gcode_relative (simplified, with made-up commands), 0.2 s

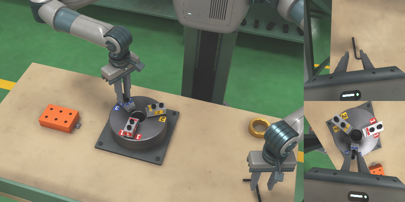R 515 -208 133, 0 0 -100, 86 -50 0, 21. L 677 315 47, 0 0 -100, 32 -95 0, 44. Base. Camera 1361 171 1137, -63 -20 -75, -30 95 -1

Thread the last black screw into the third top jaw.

T1 G91 G1 X-1.0 Y18.3 Z0.0 A0.0 B0.0 C0.0 S19.3
T2 G91 G1 X0.5 Y0.3 Z-0.6
M100 (base) -0.5 0.1 0.0
